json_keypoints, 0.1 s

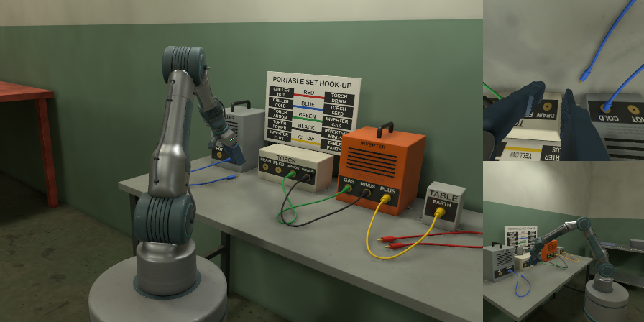R 658 154 959, 49 -17 -86, 46 88 9, 33. Base. Camera -656 -577 1405, 84 45 -29, 48 -88 2
{"arm": {"points": [599.6, 174.7, 1062.3, 646.0, 131.0, 957.2, 670.3, 178.0, 961.8]}, "base": [0.0, 0.0, 0.000]}

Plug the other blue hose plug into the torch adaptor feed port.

{"arm": {"points": [606.9, 227.4, 1050.9, 652.0, 182.8, 945.7, 678.2, 228.7, 950.9]}}
